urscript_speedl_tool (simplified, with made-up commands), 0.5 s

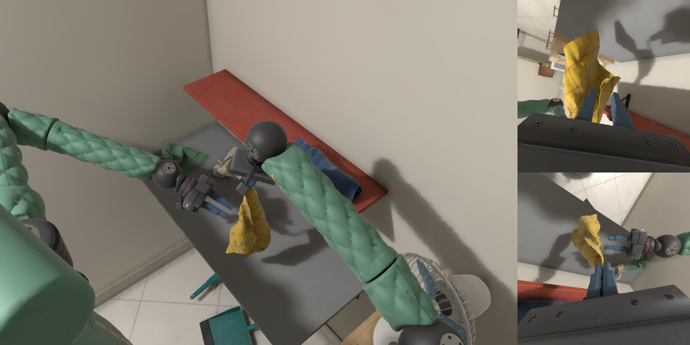R -28 755 679, -21 94 27, -96 -25 13, 2. L -96 948 749, 85 38 -35, 38 0 92, 27. Base. Camera 1164, 0 72 69, 100 0 0

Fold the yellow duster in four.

right: speedl(in_tool([0.000, 0.000, 0.000, 0.00, 0.00, 0.00]), a=5)
right: rq_move(255)
left: speedl(in_tool([-0.003, 0.007, 0.037, 0.04, 0.19, 0.00]), a=5)
left: rq_move(193)
set_base([0.000, 0.000, 0.000])
